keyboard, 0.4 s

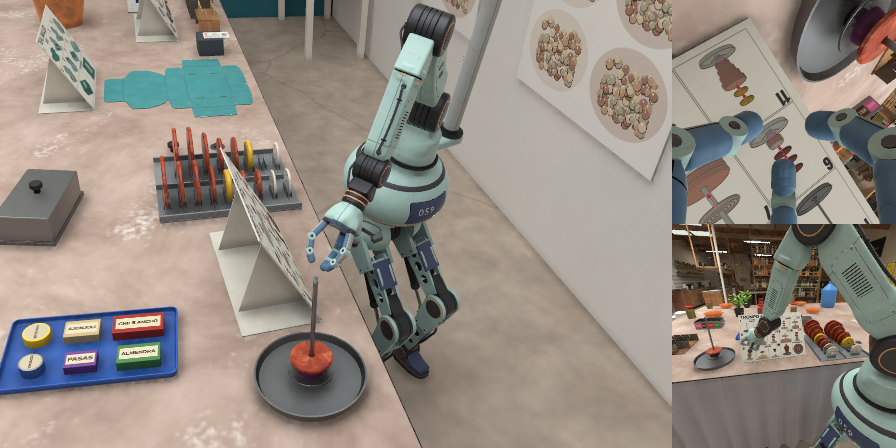R 24 930 1197, -43 66 -62, -26 -75 -61, 33, tips 0 -25 147, 21 13 147, -21 12 146. Base. Camera 1060, 3 56 82, 100 -6 0

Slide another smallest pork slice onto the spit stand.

> a30 r7 w96 i8 e7 l4 x1
